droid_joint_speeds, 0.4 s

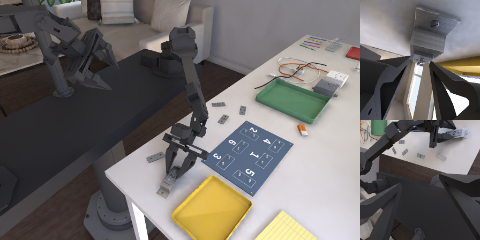R joints 61 -7 95 3 59 -139, 264 -88 304, 23 50 -84, 36 -84 -40, 66. L joints 44 58 54 58 41 -80, 468 -89 37, 3 -80 -60, 100 3 0, 34. Camera 731 -447 613, -43 64 -63, 83 56 1

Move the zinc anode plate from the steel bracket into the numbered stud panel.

[0.00, 0.00, 0.00, 0.00, 0.00, 0.00, 0.00, 0.00, 0.00, 0.00, 0.00, 0.00, 0.00, 0.78]
